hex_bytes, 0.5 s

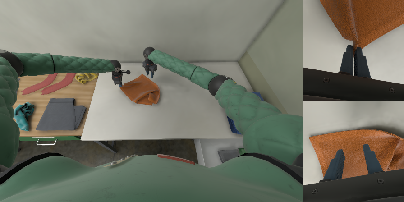R -11 758 717, 0 100 -1, 77 -1 -63, 37. L -253 799 638, 0 100 0, 0 0 -100, 5. Base. Head 0 58. Camera 1673, 0 85 52, 100 0 0

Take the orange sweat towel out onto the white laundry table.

86A419941804806915A58800800800800800800F1C800800800800800
